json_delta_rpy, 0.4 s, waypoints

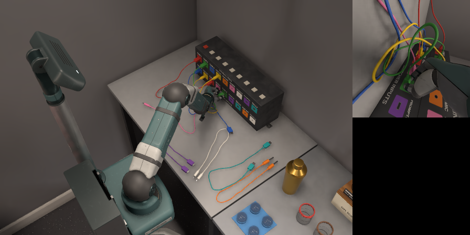R 689 357 56, 84 -15 -52, 18 98 0, 2, tips 19 39 122, 16 67 126, 7 45 63. Base. Camera -116 -640 1497, 29 55 -78, 84 -54 -6

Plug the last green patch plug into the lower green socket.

{"arm": {"position": {"x": -0.1, "y": 5.0, "z": -0.2}, "rotation": {"roll": 0.0, "pitch": 0.0, "yaw": 0.5}, "grip": 0.00, "thumb": {"thumb_x": 0.0, "thumb_y": 18.0, "thumb_z": -7.0}, "index": {"index_x": 4.0, "index_y": -30.0, "index_z": -11.0}, "middle": {"middle_x": 0.0, "middle_y": 0.0, "middle_z": -1.0}}, "base": {"forward": 0.2, "left": 0.0, "turn_left": -0.2}}
